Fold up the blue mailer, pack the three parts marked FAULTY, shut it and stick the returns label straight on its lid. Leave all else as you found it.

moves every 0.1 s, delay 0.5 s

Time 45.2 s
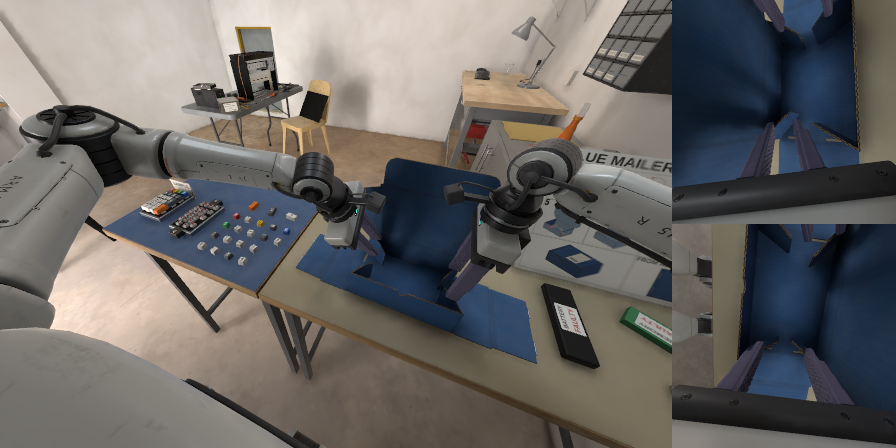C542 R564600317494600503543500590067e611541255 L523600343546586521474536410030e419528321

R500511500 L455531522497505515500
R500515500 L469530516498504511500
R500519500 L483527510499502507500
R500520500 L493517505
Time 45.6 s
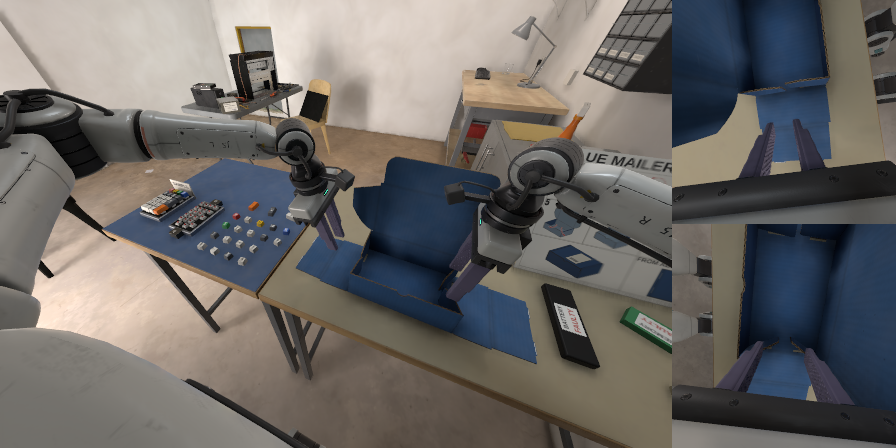C542 R564600317494600503543500590068e611541254 L499602347523597505458515410030e414526319

hold
L498507503500500501500
hold
L498507502
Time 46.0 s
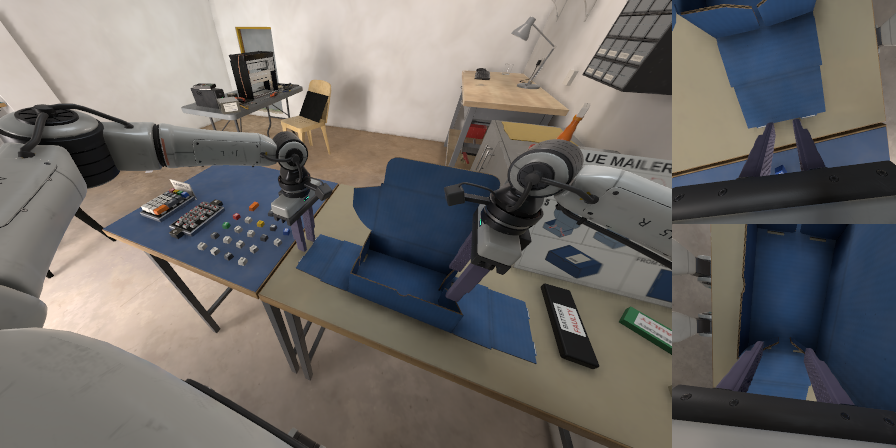C542 R564600317494600503543500590067e612541254 L481615356503600499450501413030e415530320

L497504500
L496501497500499500500
L499501496
L504502497
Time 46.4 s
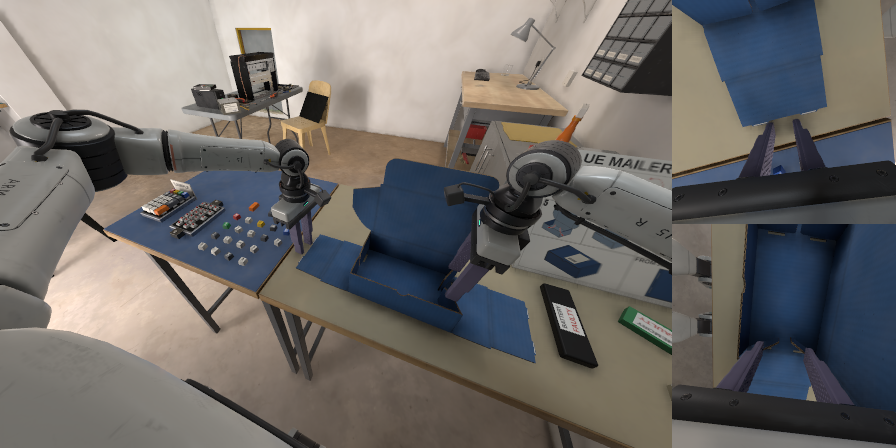C542 R564601318494600503543500590067e611542255 L479617357501600499449500414030e417531321

L507502498e505497502
L508503499499499500500e506496502
L508503499
L507502499500500500500
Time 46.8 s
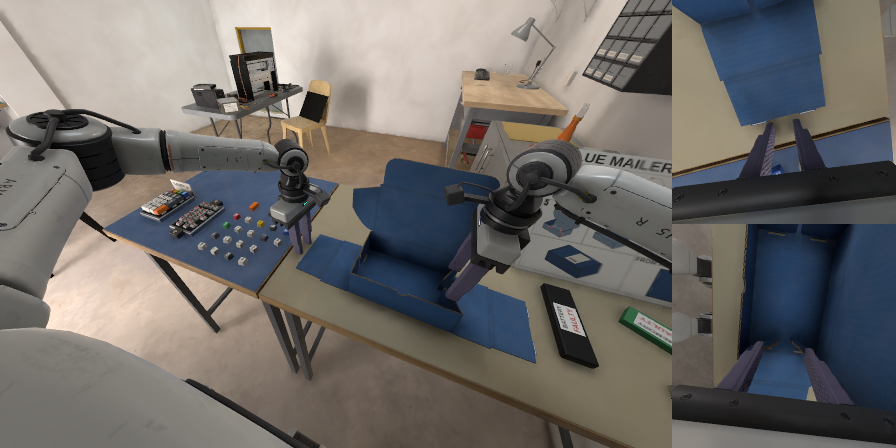C542 R564600317494600503543500590067e611542255 L478617356500600500450500413030e416531320

L507501499504501497500
L507500499509501494500
L507499499511501492500
L507499498510501491500
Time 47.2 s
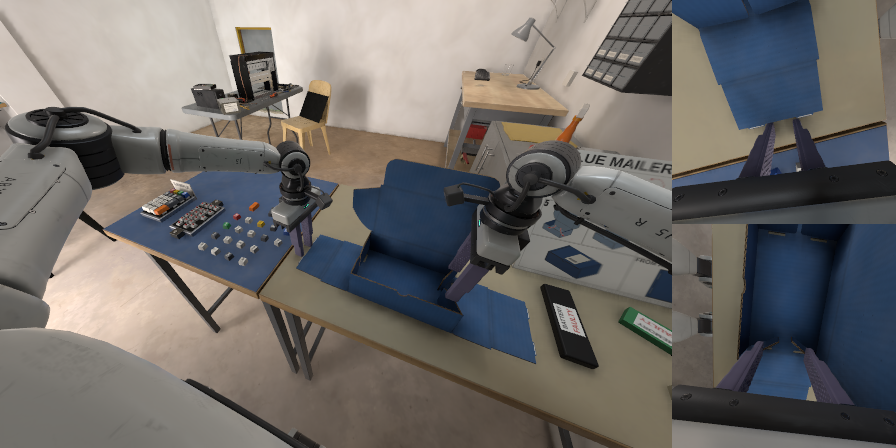C542 R564601317494600503543500590067e611542255 L480617355500600500451500413030e417530321

L508500497505496491500
L508501497499490491500
L508500497493490488500
L508499497489493485500
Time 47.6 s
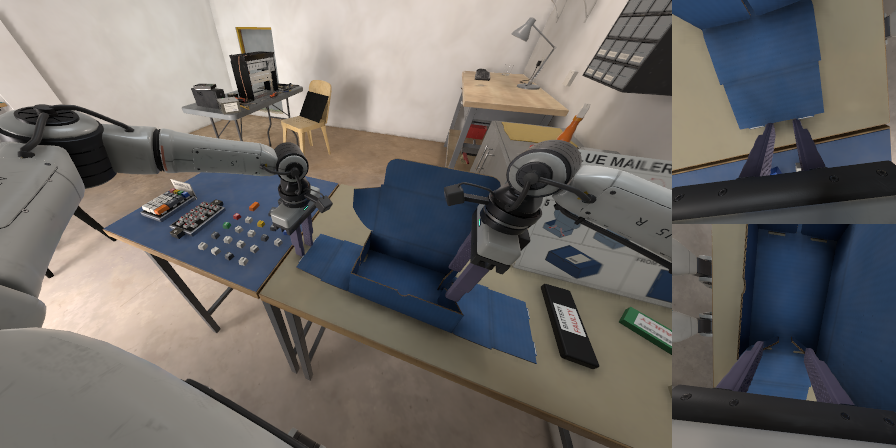C542 R564601317494600503543500590067e612542255 L480617355502600507451507413030e414529320

L508497497492495482500
L508493497497496482500
L510488496499498486500
L513487495500500491500
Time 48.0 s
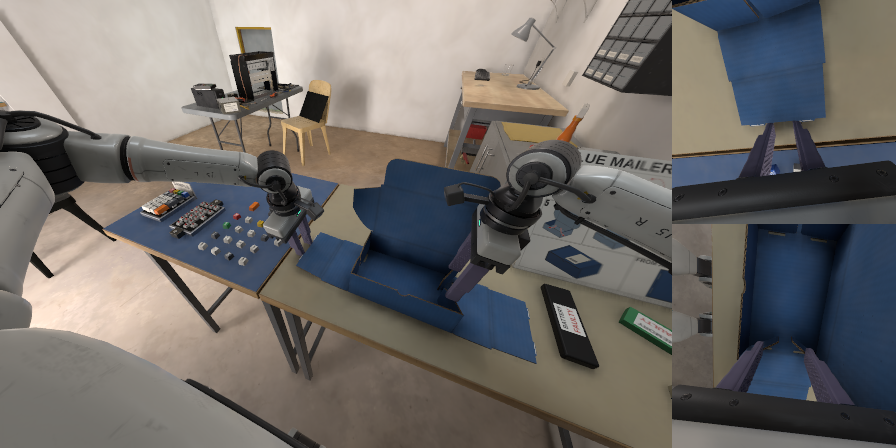C542 R564601317494600503543500590067e612542255 L480616355510598518457521412030e406530316

L515486494502499494500
L516487493504498494500
L518491492506499495500
L517494493506499496500
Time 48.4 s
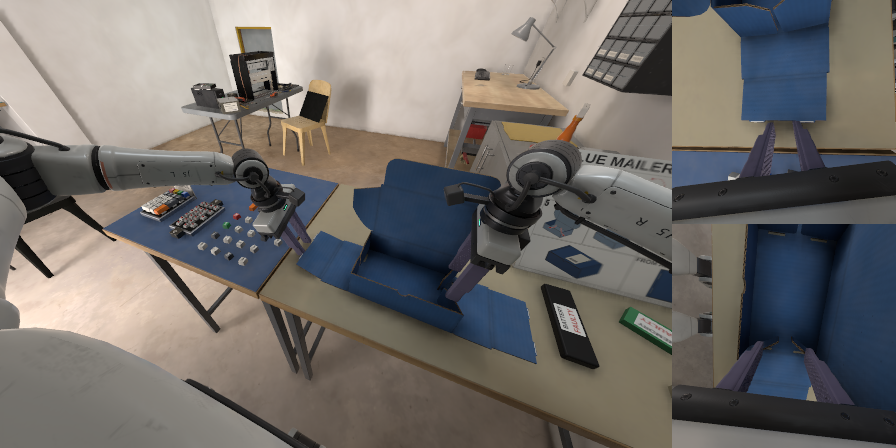C542 R564601317494600503543500590067e612542255 L481614354532594511472520406030e397533309

L511497495504499497500
L505500497501500499500
hold
hold
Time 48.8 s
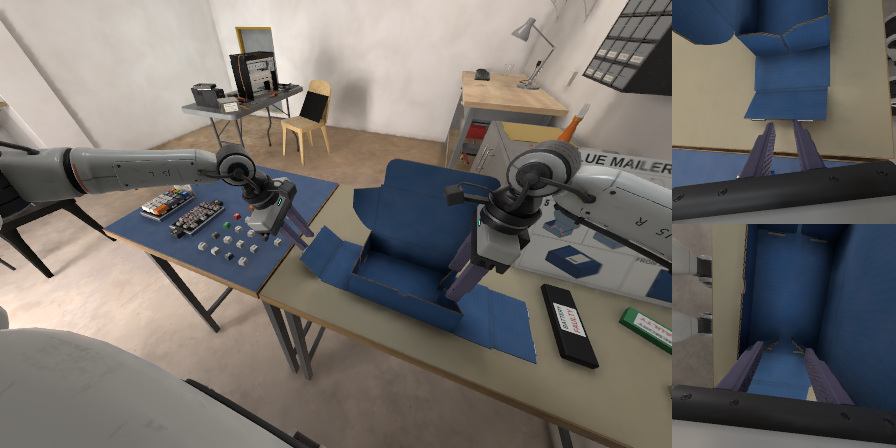C542 R564601317494600503543500590067e612542255 L484607352542590515475527407030e393533306

L506508500502501501520
L509515500502498502500
L504514505495483499500e508499507
L498510511488467495500e506499505
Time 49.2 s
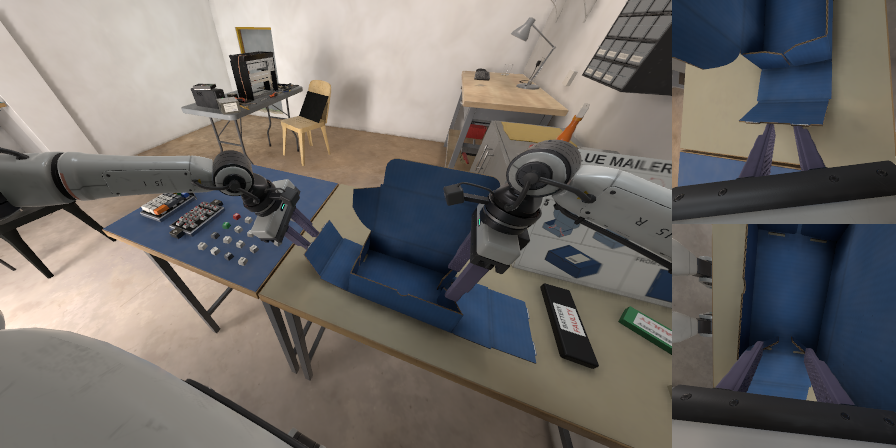C542 R564601317493600503543500590068e611542255 L488605350545587521478534409030e391534305

L497514508485457494500e510501508
L500519505485453495500
L505521503487452496500
L506521502489451496500
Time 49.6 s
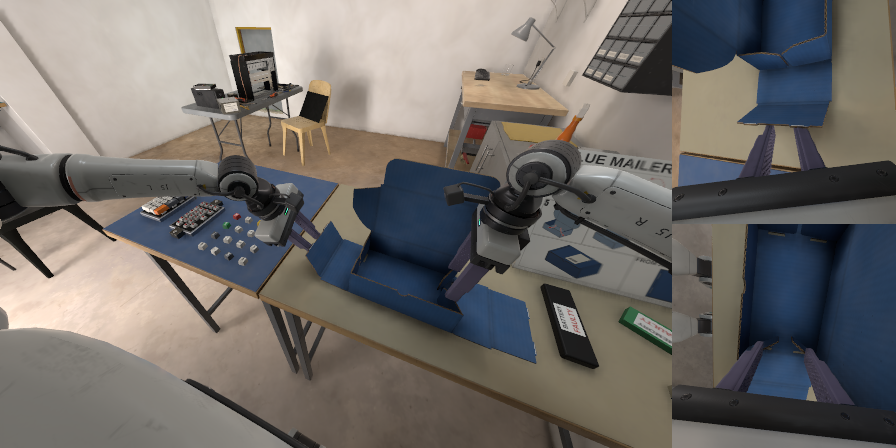C542 R564601317494600503543500590068e612542255 L490608350543587523477535409030e393534306

L509509499491451493500
L511504499492455491500e519502512
L512501506494473492500
L512499512496491494500
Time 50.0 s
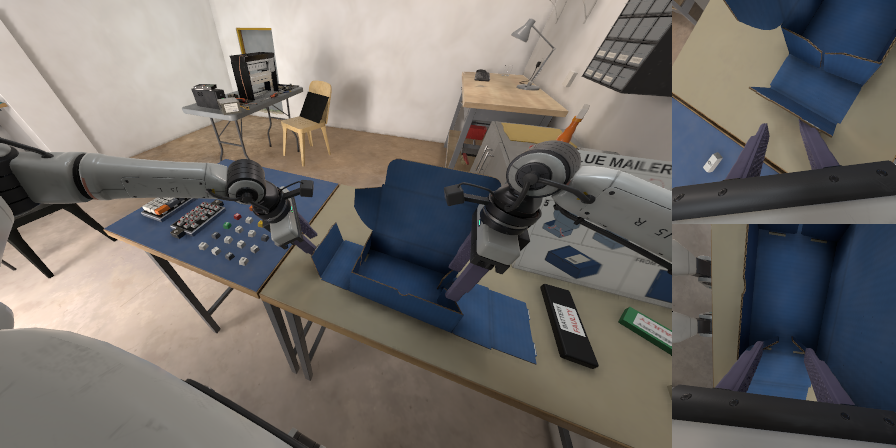C542 R564601318494600503543500590068e612542255 L489610352536589527534515407050e396534309

L510497511496498492500
L508495506495500489500
L508493504493500485500
L509490503492500482500
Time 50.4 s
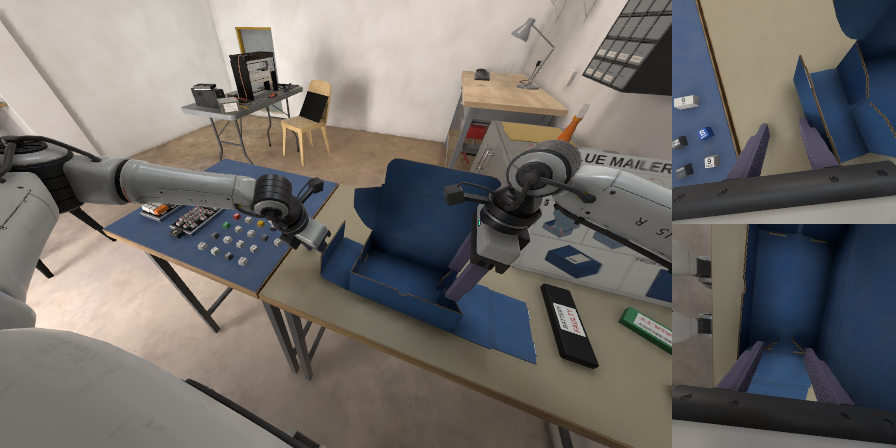C542 R564601318494600503543500590068e612542255 L491616351523591534587497451049e405536315

L512488502492500482500
L514487501493500484500
L517485501495500488500
L519482500497500493500
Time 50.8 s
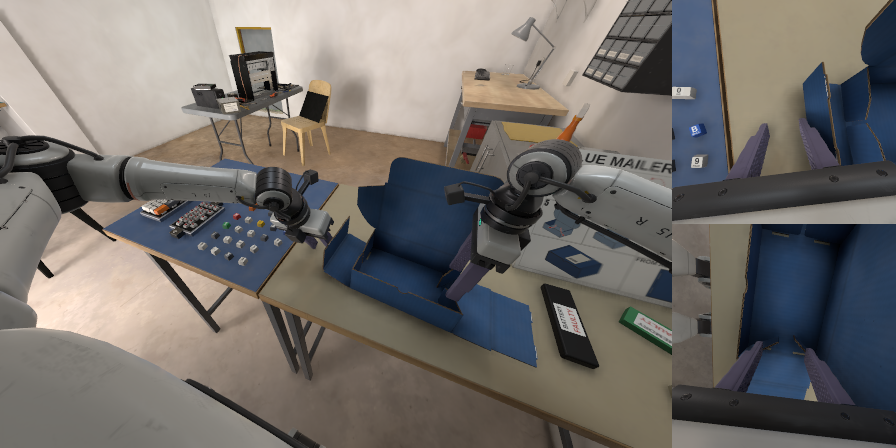C542 R564601318494600503544500590068e611542255 L494615354529591531590485459049e403537314

L521471498498499494500
L523462496497499494500
L528469492496500493500e508492507
L533482489496500492500e512496508
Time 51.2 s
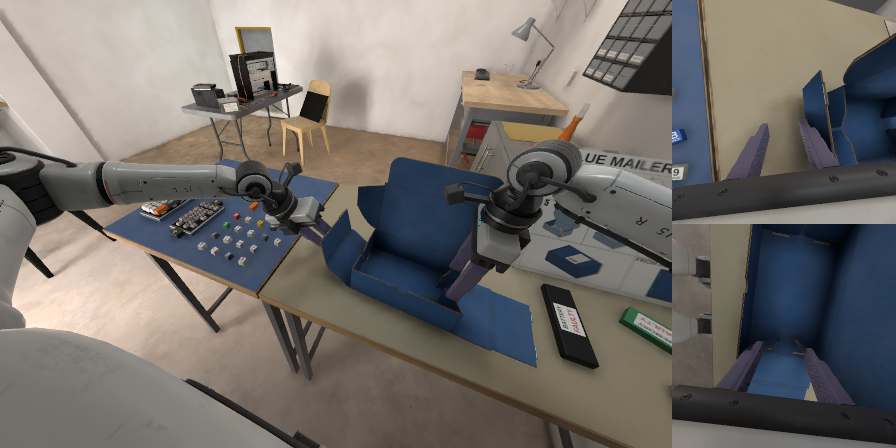C542 R564601318494600503544500590068e611542255 L499609354553582519582456463050e397539310

L531499489e514500510
L525512492e516503510
L517519495501501502500
L511521498503501506500
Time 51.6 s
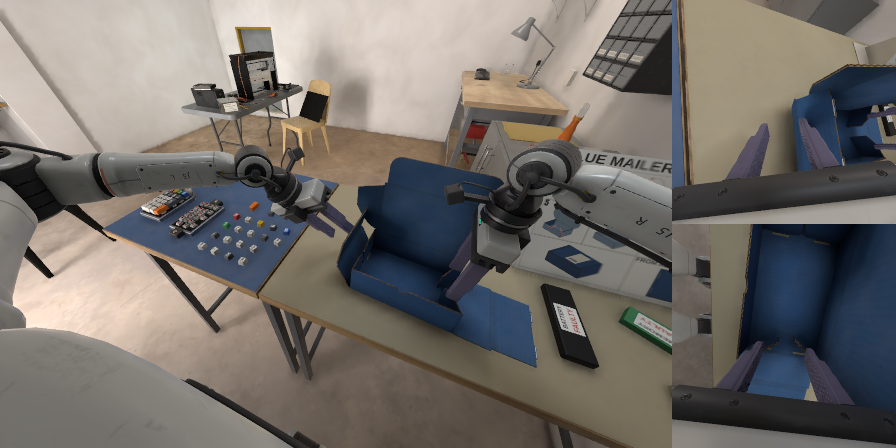C542 R564601318494600503544500590068e611542255 L507596353561577517577446465050e398537311

L511523497506500515500
L513528496508500522500
L510521498511500525500
L505521499511500525500e557485515
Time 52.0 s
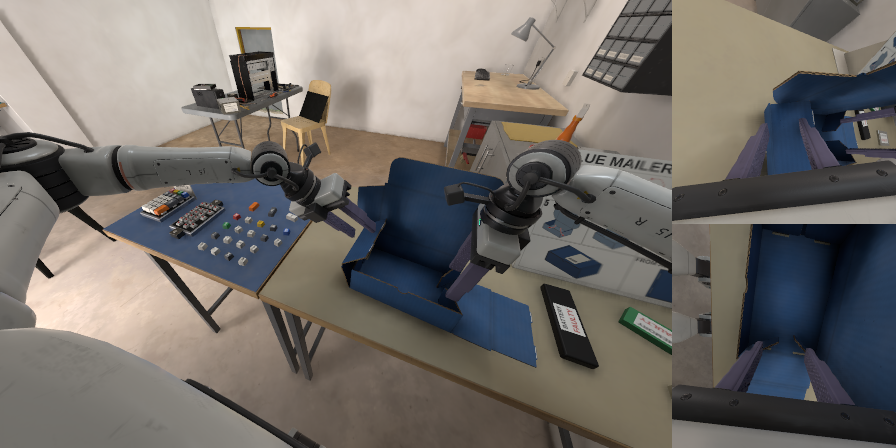C542 R564601318494600503544500590068e611542255 L520594348567573514573440467050e404536315

L502524501510500524500e554487510
L499523502509500521500
L498514503505500513500
L497509503
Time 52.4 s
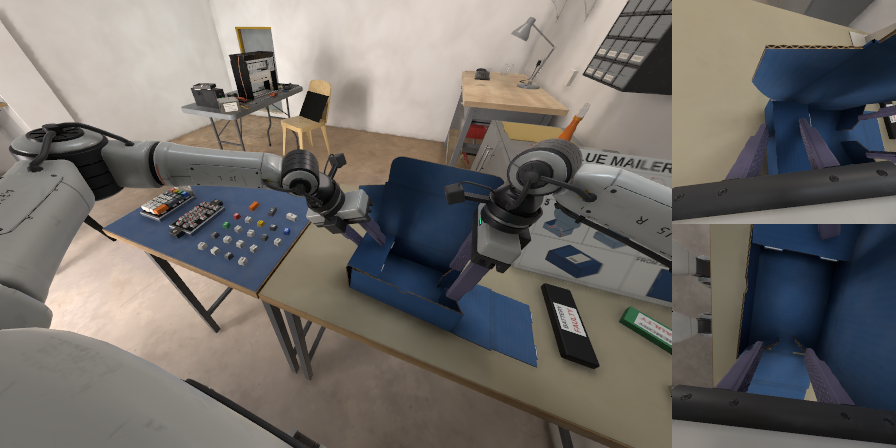C542 R564600317494600503544500590068e611541255 L524600346555581519581454463050e417534321

hold
hold
L492504507500502501460
L487503510500504501460
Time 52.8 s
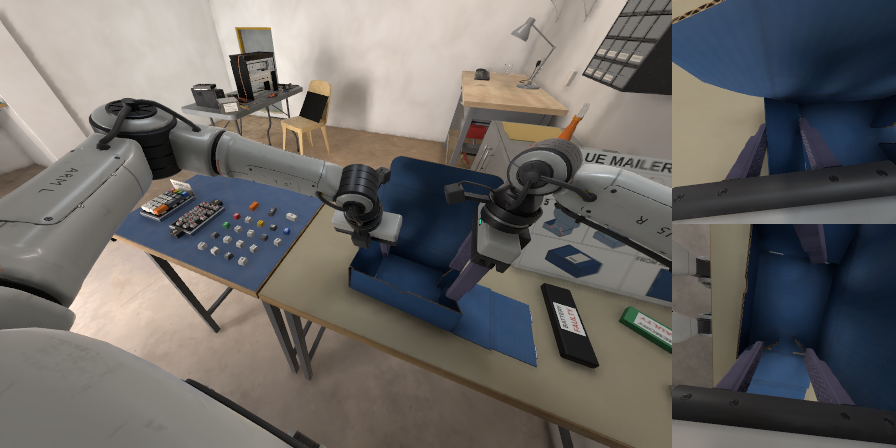C542 R564600318494600503544500590068e611541255 L526608345521591535591495458051e439528326

L487502510500503502460
L491501509501500502460
L496501505501499501460
L495502505501499501473
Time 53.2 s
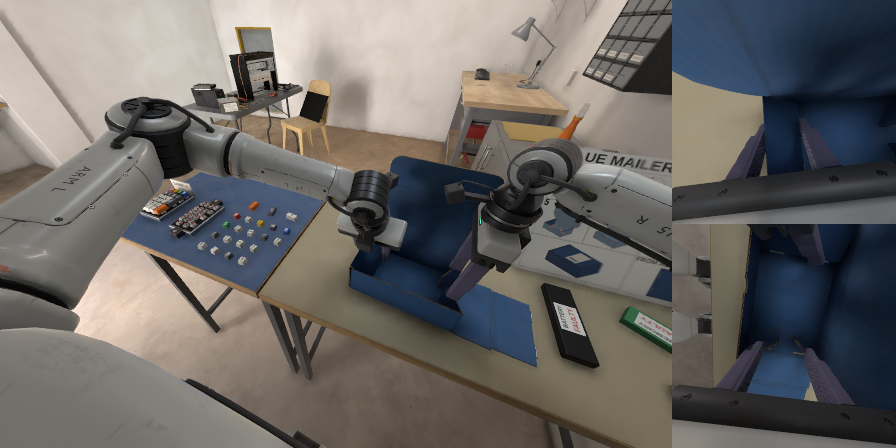C542 R564600318494600503544500590068e611541255 L526609345518591536591499458050e442528326

L499502503
hold
hold
hold
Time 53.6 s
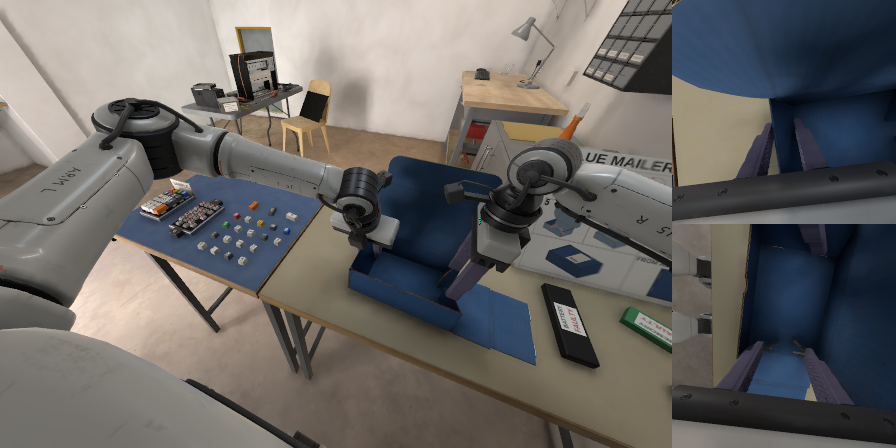C542 R564600318493600503543500590068e611541255 L524610347520591535589498454027e438528326

hold
hold
hold
hold
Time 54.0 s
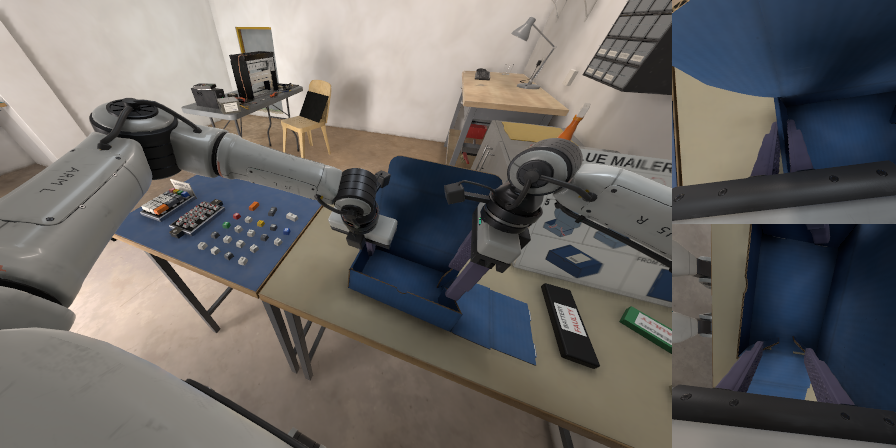C542 R564600318493600503543500590068e611541255 L522610348519591536589499455011e437528326

hold
L503502501499501500500
hold
R501518499500500499497 L503502501499501500507
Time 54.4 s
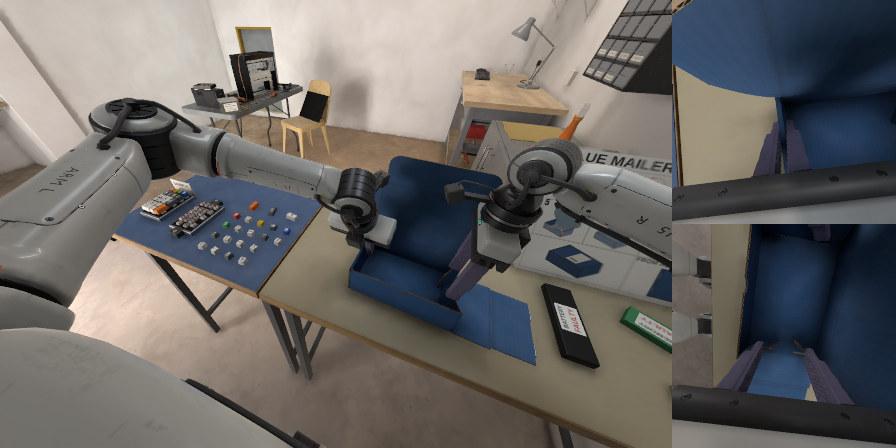C542 R564600318493600503543500590068e611541255 L522610348519591536589500455009e437528326

R501504499 L503503501
R500488499501500499500
R491479498509500499497 L502504500
R481478497519501498500
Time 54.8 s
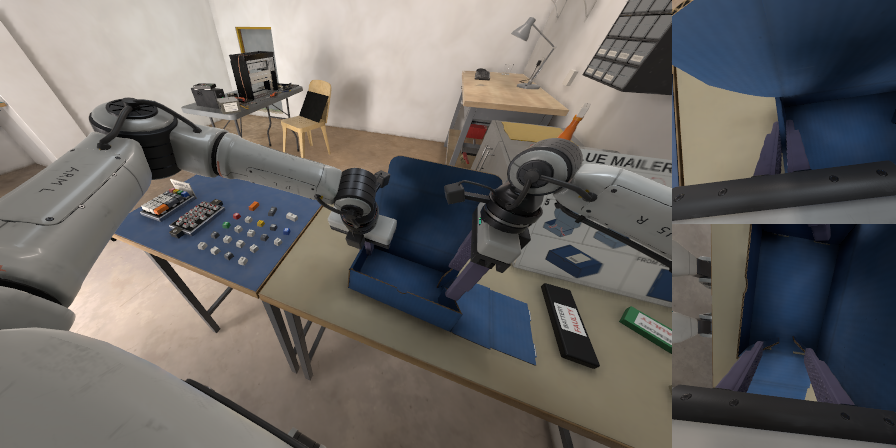C542 R564600318493600503543500590068e611541255 L522610348519591537589500455008e437528326

R472487495528501496497
R466494494533501495500
R460497493535501496497
R456497494535501496500
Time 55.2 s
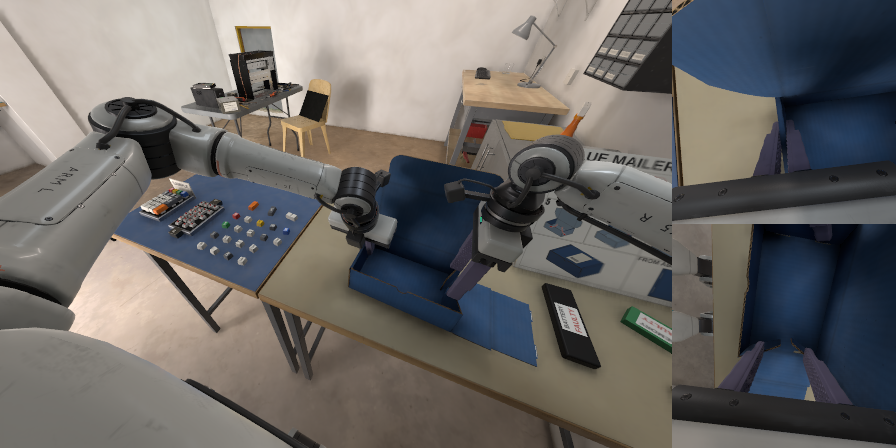C542 R564598317494600503543500590065e611540254 L522609347519591536589500454009e437528325

R451497502528501498497
R449500513518500500500
R452505520509500500497
R456508523
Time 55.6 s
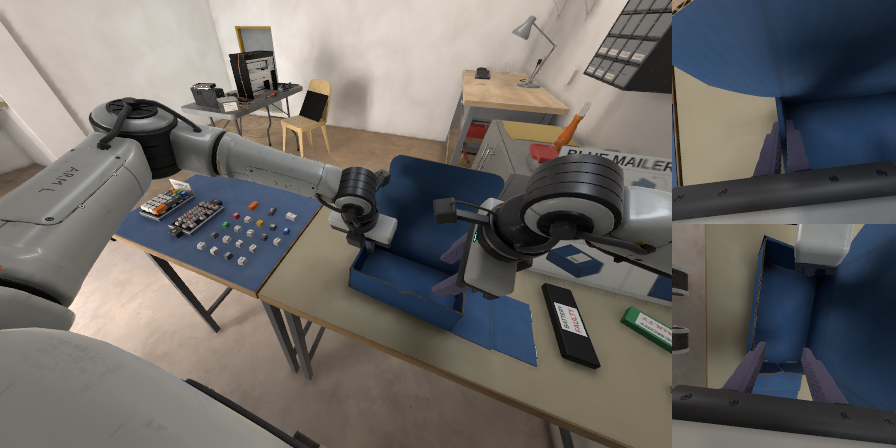C542 R552592315501591541543463582059e616539249 L522610348519591536589500454009e437528325

R463509523501500500497
R471511521
R483513514500499500497 L500506499
R495516506 L500509499
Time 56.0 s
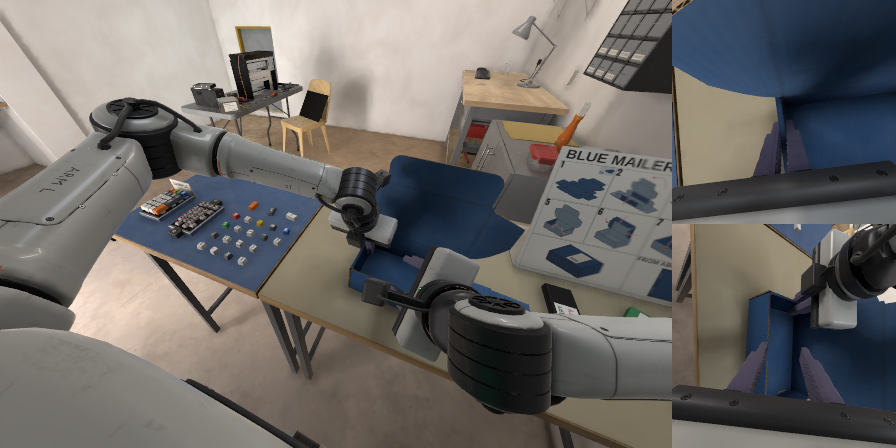C542 R532591316504567574542432559053e604546260 L522610348519591536589500454009e437528325

R499519502499499500497 L500512498
R503516501 L500514498
R504514500499500500497 L500516498
R503511501 L500517498498500501507
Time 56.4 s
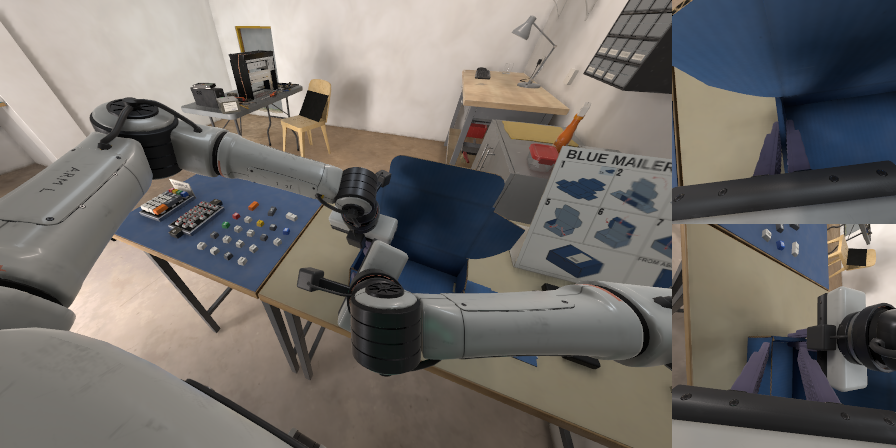C542 R515595325505564576542429557047e587550270 L522610348519591536589500454009e437528325

R503509501500500500497 L500518498
R504509501 L499517498
R503500502
R501485503497500499497 L500508498
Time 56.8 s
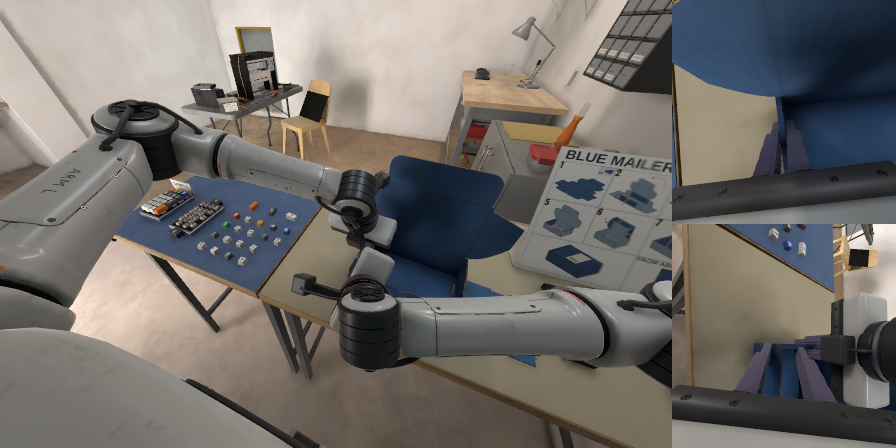C542 R514601326505565576542430557041e585553271 L523610348519591537589500454009e437529325

R508474497499500500497 L500504499
R522477484500500500497
R524485484501501500497
R511493491
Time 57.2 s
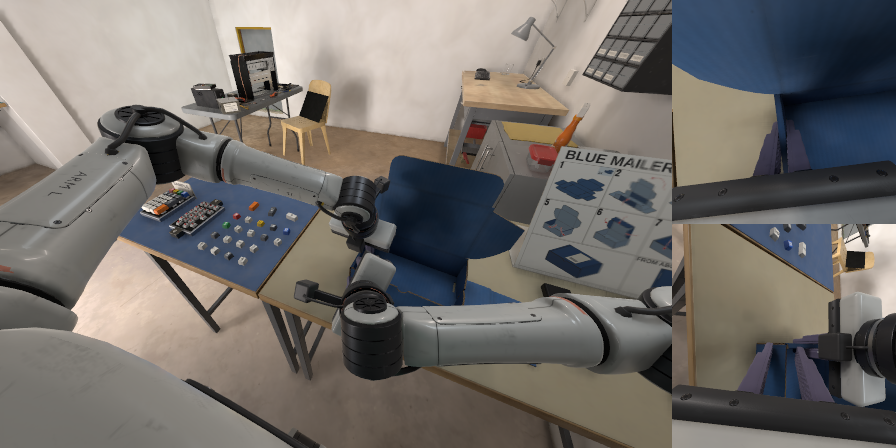C542 R514602326504563578542429556037e586554270 L523613348519591537589500454009e438531326

R502499499500500499497
hold
R501500501500500500497 L499503499
R500500500
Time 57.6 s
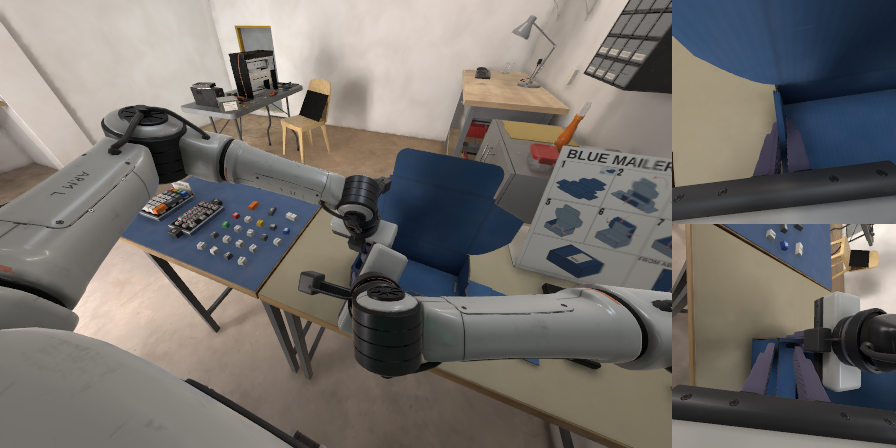C542 R518594322504565576542430558032e590550268 L523614348518592536589500454009e439530325

R500500500500500500497
L500500500500500500500
R500500501500500500497
hold
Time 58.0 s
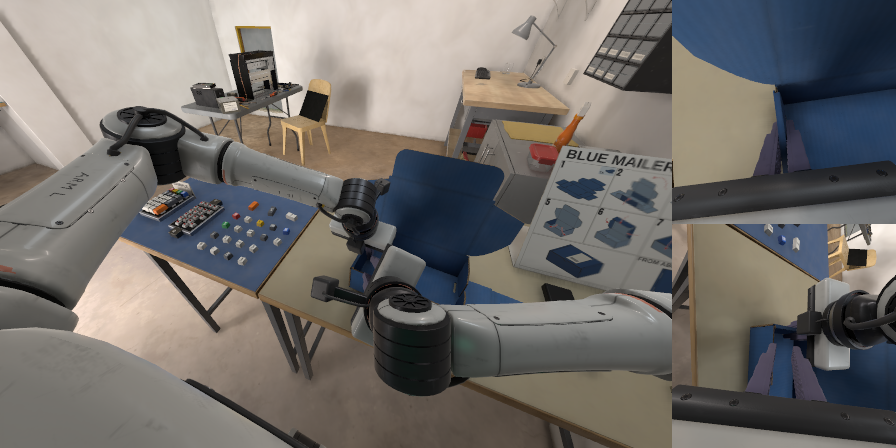C542 R521593320504565576542430557026e593549267 L523614348519591537589500454009e438531325

R500500500500500500497
hold
R500500500500500500497
hold
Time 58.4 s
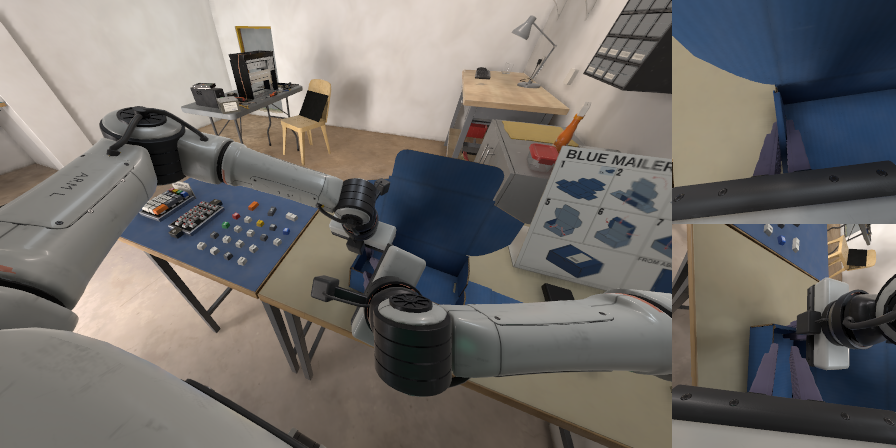C542 R521593320504565576542430557020e593549267 L523614348519591537589500454009e438531325

R500499499500500500497 L500501499
R500498498 L499501498499500500500
R500499499500500500497
R500500500
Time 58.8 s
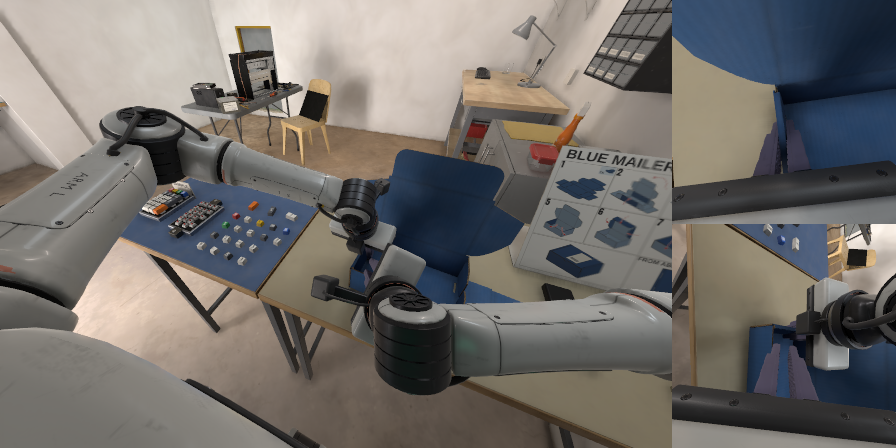C542 R521593320504565576542430557014e593549267 L523614348519591537589500454009e438531325

hold
hold
hold
hold
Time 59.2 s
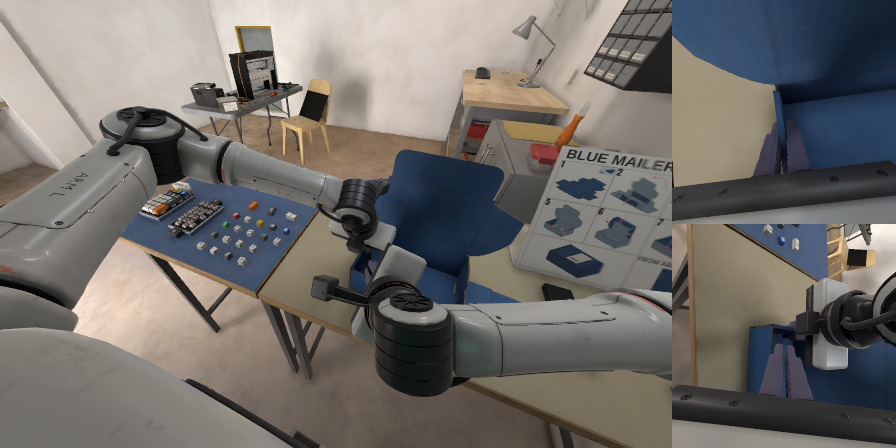C542 R521592320504565576542430557006e593549267 L522614347519591537589500454009e438531325

R499500499
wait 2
R500500500
hold
R499500501
R490499510
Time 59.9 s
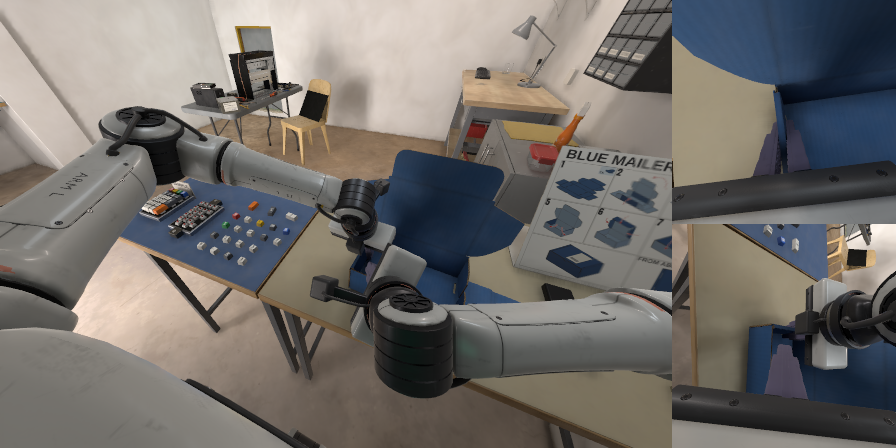C542 R520592320504565576542430557000e593549267 L522614347519591537589500454009e438531325

R479499520
R480504518 L499500500
R488509509 L500500499
R496513503
R500513500
R500509500
hold
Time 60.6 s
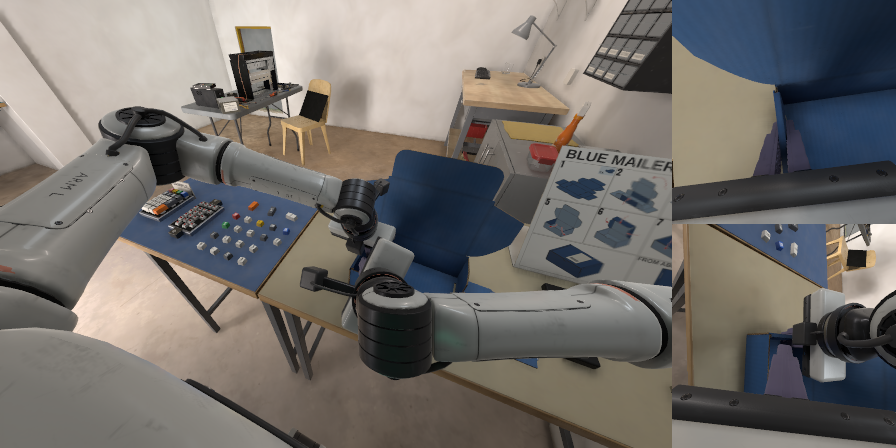C542 R516592324505565576542430557000e588548270 L522614347519591537589500454009e437531325

hold
hold
hold
L500499499
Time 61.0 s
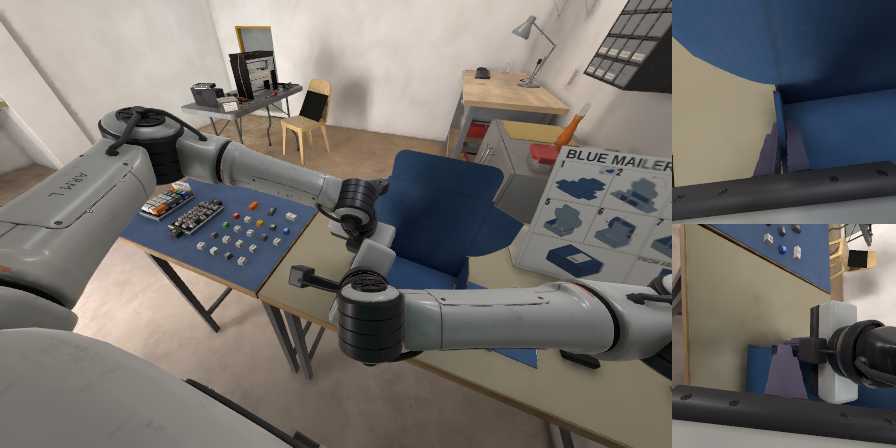C542 R513596326504564576542429557000e585551271 L522614347519591536589500454009e437531325

hold
hold
L500499499500500500510
L500499499500500500508
R501506500
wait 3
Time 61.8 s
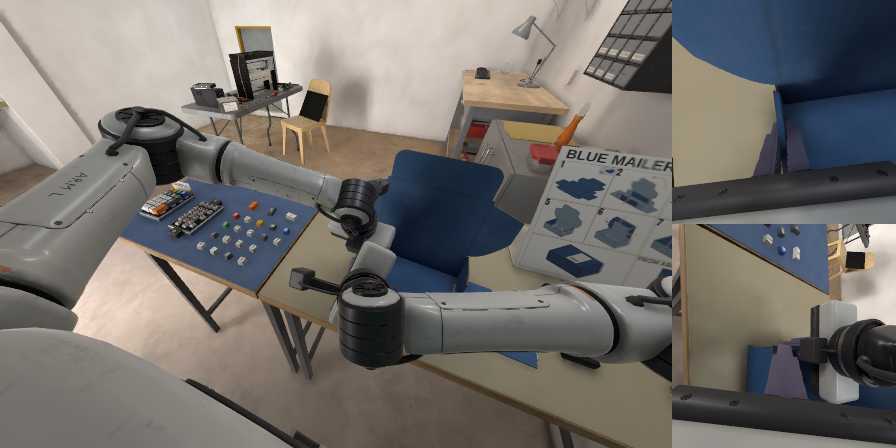C542 R513596326504564577542429556000e585551271 L522614347519591536589500454009e437531325

hold
hold
L499498501
L500494501
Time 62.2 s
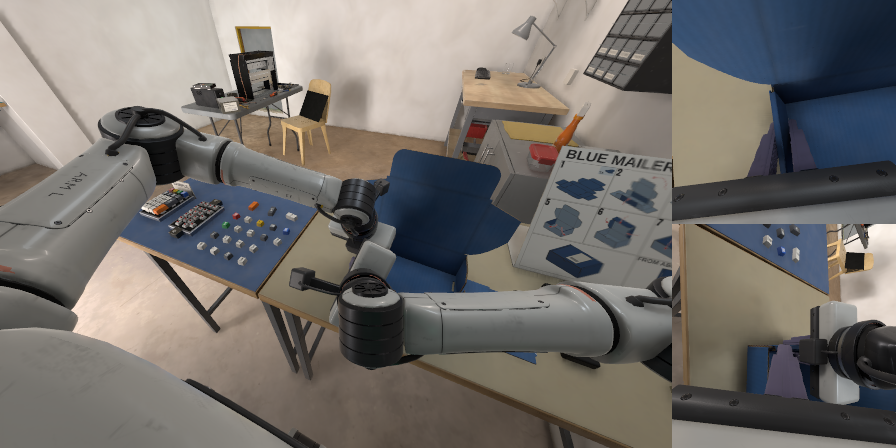C542 R513596327504563577542429556000e585551271 L522614347519591536589500454017e437531325

L500490501
L500489500
L500490500
L500495500
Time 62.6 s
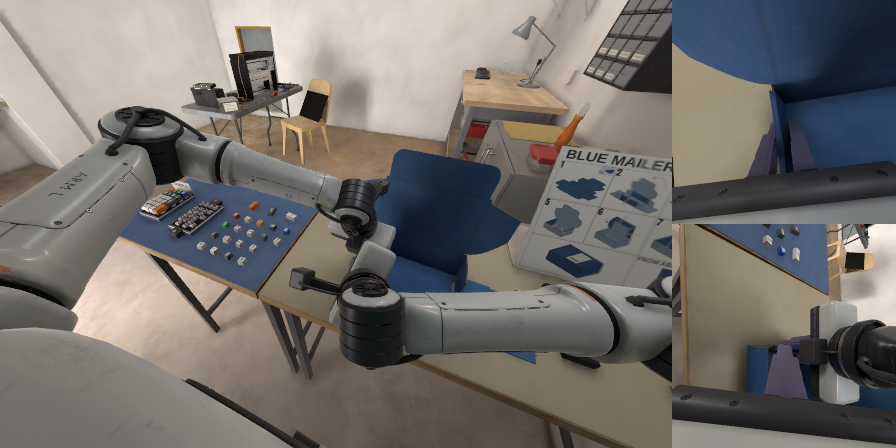C542 R513596327504563577542429556000e585551271 L522614347519591536589500454017e437531325

hold
hold
L500500500500500500497
hold
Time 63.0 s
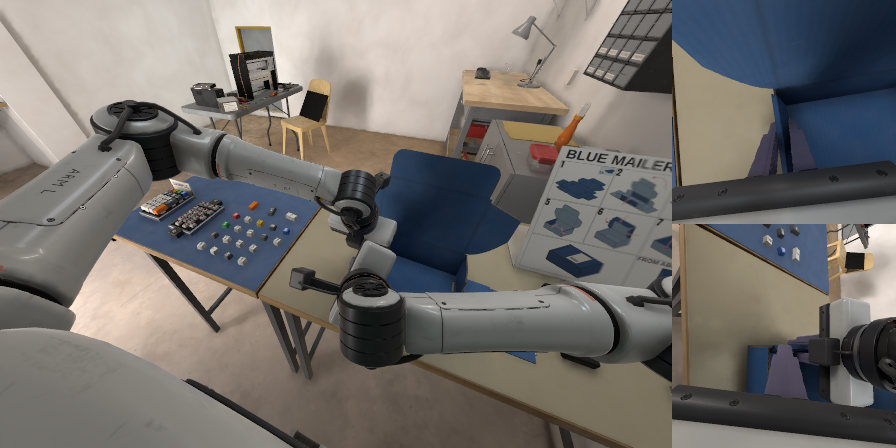C542 R513596327504563577542429556000e585551271 L522610347519591536589500454017e437529325

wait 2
L500501500499500500497
hold
L500501500500500500497
hold
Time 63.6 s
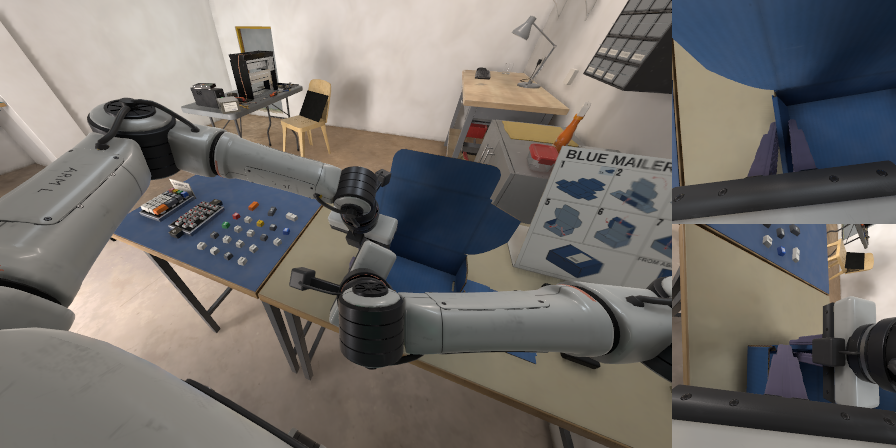C542 R513596327504563577542429556000e585551271 L522609347519591537589500454015e437528325

L501501500500500500497
hold
R501507499 L501502500
R501508499 L501507500
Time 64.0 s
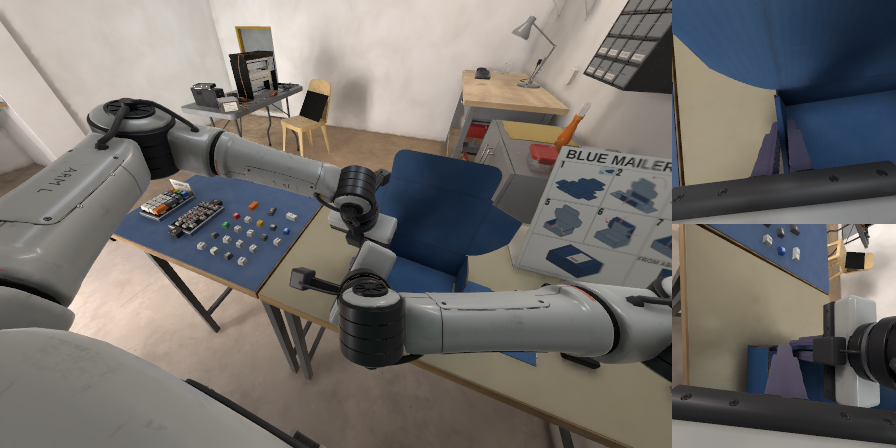C542 R513596327504563577542429556000e585551271 L522609347519591536589500454012e436528325

R502511499 L501511500
R503516498 L501514500
R503521498 L501516500
R504524498 L501518500
R504526498 L501521500
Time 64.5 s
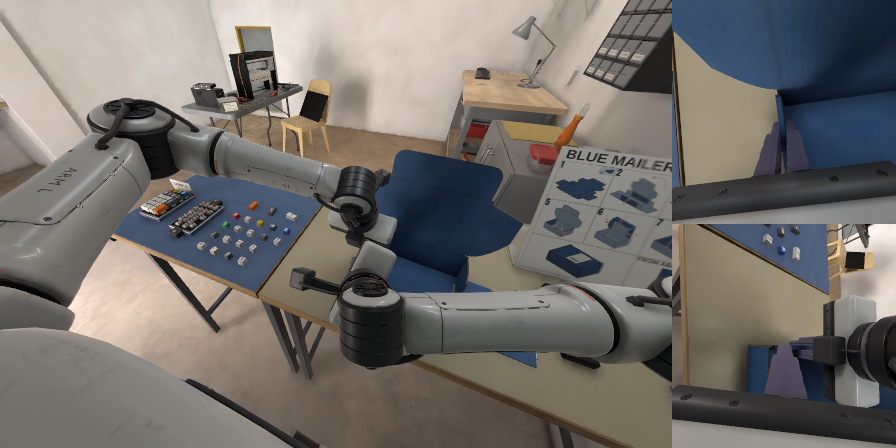C542 R513596327504563577542429556000e585551271 L522609347519591536589500454008e436528325

R505526497 L501523499498500501500
L501522499
hold
hold
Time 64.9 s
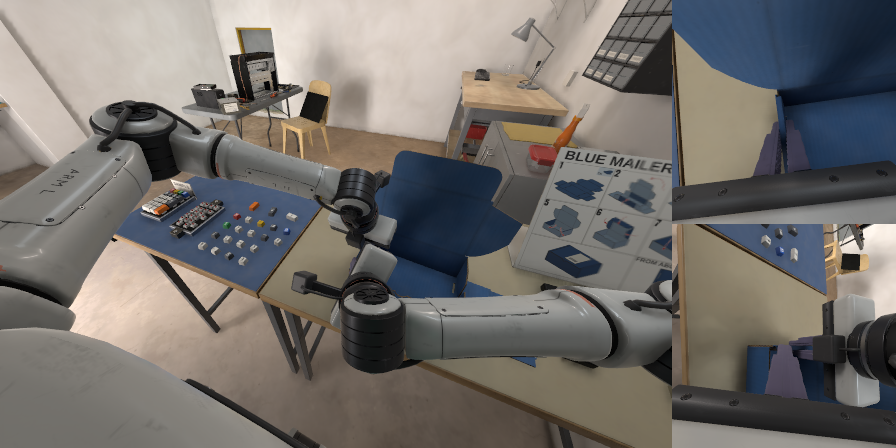C542 R513597327504562579543428554000e586552271 L522609348519591537589500454009e437529326

hold
hold
hold
hold
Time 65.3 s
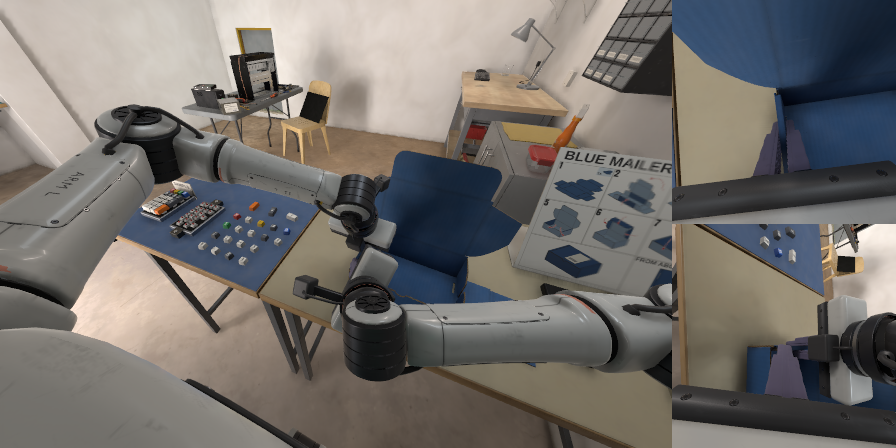C542 R513597327503559580543427552000e587553271 L522611348519590538589500454009e437530326

hold
hold
hold
hold
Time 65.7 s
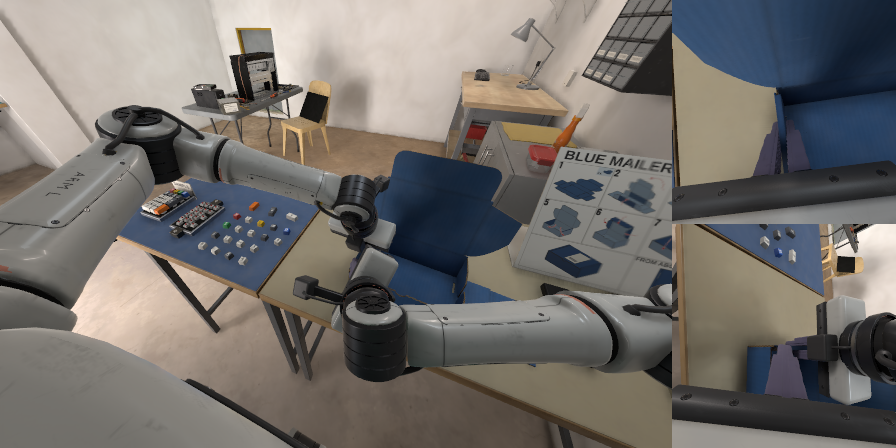C542 R513597327503559581543427552000e587553271 L522611348519590538589500454009e437531326

hold
hold
hold
hold
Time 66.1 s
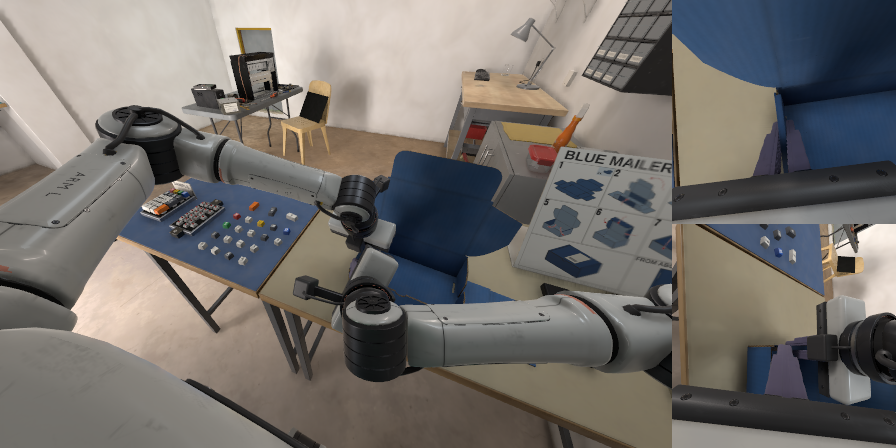C542 R513597327503559580543427552000e587553271 L522612348519590538589500454009e437531326

hold
hold
R505525498
R505526498
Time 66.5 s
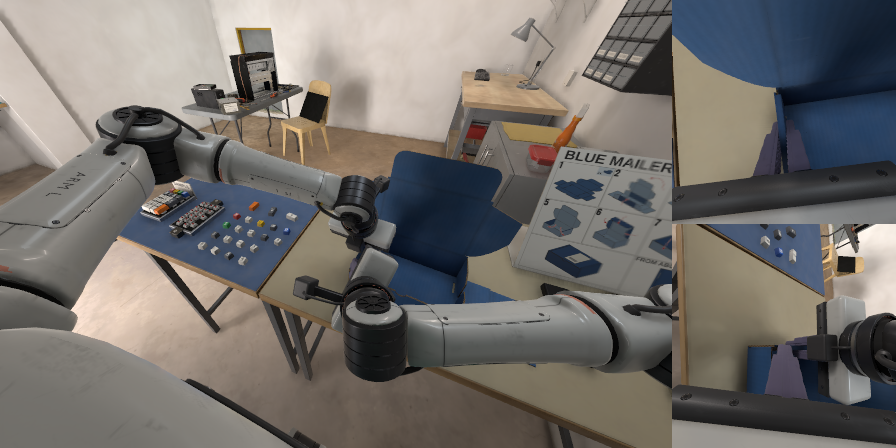C542 R513597327503559580543427553000e587553271 L522612348519590538589500454009e437531326

hold
R505527498
hold
hold
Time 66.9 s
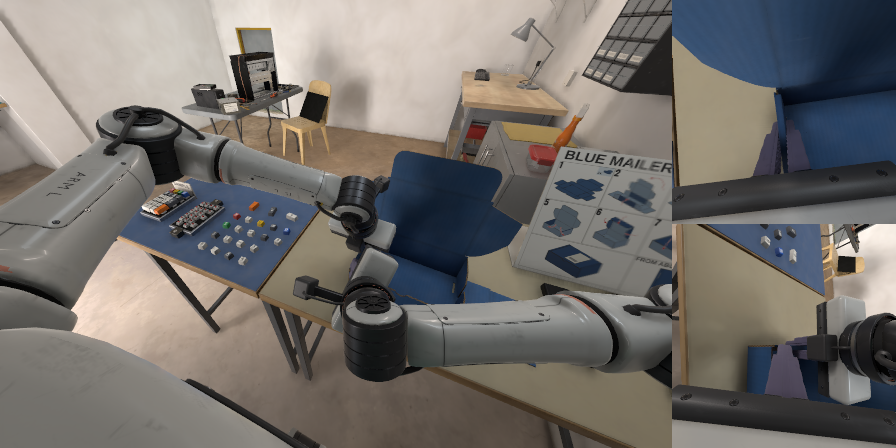C542 R513597327503560580543427553000e587553271 L522612348519590538589501454009e437531326

hold
hold
hold
hold
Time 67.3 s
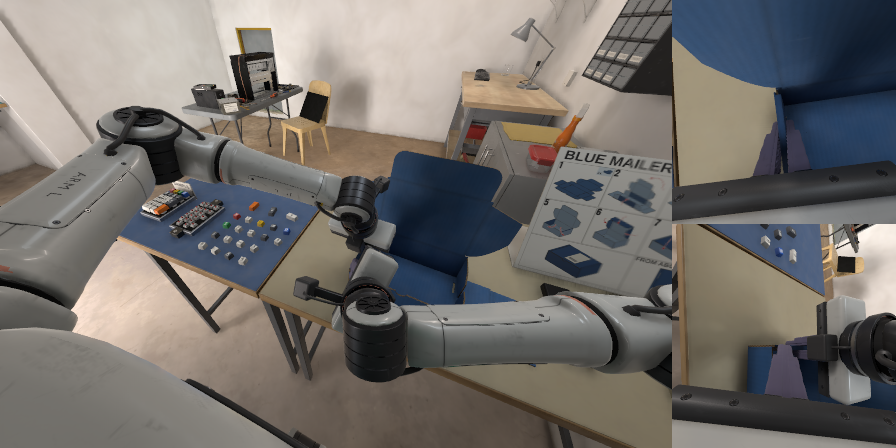C542 R513598327503559580543427553000e587553271 L522612348519590538589501454009e437531326

R504523498492501498530
R503509498
R504494497
R515487487 L500506499498500500495
